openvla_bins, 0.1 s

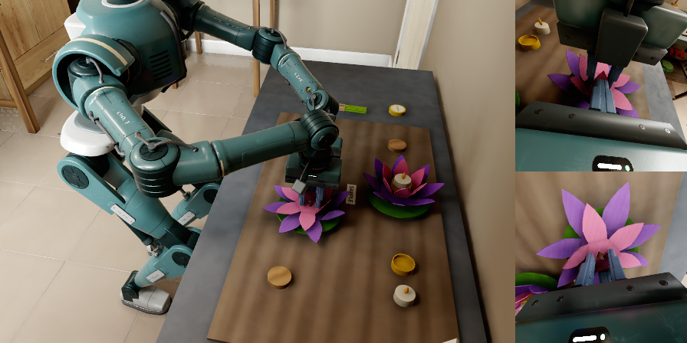R 117 64 962, 2 68 73, -98 -14 15, 24. L 121 35 969, -17 93 -32, -98 -12 16, 0. Base. Camera 1472, -1 -76 -65

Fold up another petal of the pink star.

128 128 128 128 128 128 57 129 127 128 128 128 128 0 128 128 128
